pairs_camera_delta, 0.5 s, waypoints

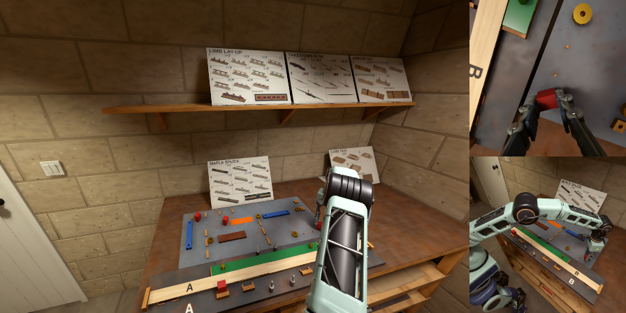R 446 341 805, -1 92 39, -77 -25 59, 29. Base. Camera 691, 0 -92 -39

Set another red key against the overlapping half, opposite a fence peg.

position x=-26 y=-6 z=-75 rotation rx=-0.1 ry=-17.9 rz=-7.8 grip=-11 | base forward=+0 left=+0 turn_left=+0.0
